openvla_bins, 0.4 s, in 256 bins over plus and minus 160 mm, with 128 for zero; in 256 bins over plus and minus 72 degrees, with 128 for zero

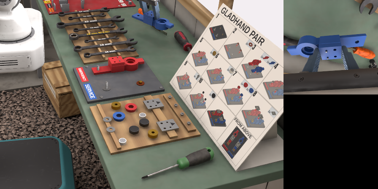R 34 -298 1601, 19 60 78, -77 -40 50, 44. Base. Camera 775, 5 -82 -57

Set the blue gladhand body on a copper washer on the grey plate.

111 170 67 129 105 112 71 128 128 128
